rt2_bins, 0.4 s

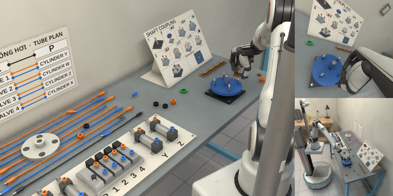R 578 -378 95, 0 0 -100, 97 -24 0, 6, tips 25 46 155, 26 83 156, 9 64 89, -14 61 80, -31 59 72. Base. Camera -376 625 880, 73 -39 -56, -50 -87 -4

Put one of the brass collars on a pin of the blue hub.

0 126 129 121 128 128 128 255 127 123 130 127 132 129 128 128 128 128 128 128 128 128 128 128 128 128
